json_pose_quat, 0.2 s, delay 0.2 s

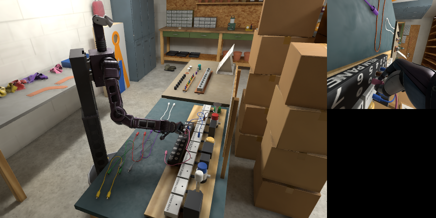R 434 -478 70, 71 -29 -64, 35 94 -3, 3, tips 12 28 104, 13 50 106, 5 37 54, -9 35 48, -18 35 43. Base. Camera -35 -1387 838, 30 81 -50, 94 -35 -2
{"arm": {"position": [0.434, -0.478, 0.070], "rotation": [0.413, 0.155, 0.893, -0.090], "gripper": 0.003, "thumb": [0.012, 0.028, 0.104], "index": [0.013, 0.050, 0.106], "middle": [0.005, 0.037, 0.054], "ring": [-0.009, 0.035, 0.048], "little": [-0.018, 0.035, 0.043]}, "base": [0.000, 0.000, 0.000]}

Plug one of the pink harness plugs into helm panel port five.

{"arm": {"position": [0.434, -0.479, 0.067], "rotation": [0.412, 0.155, 0.894, -0.090], "gripper": 0.000, "thumb": [0.015, 0.050, 0.095], "index": [0.018, 0.027, 0.096], "middle": [0.005, 0.037, 0.053], "ring": [-0.009, 0.036, 0.048], "little": [-0.018, 0.034, 0.043]}}
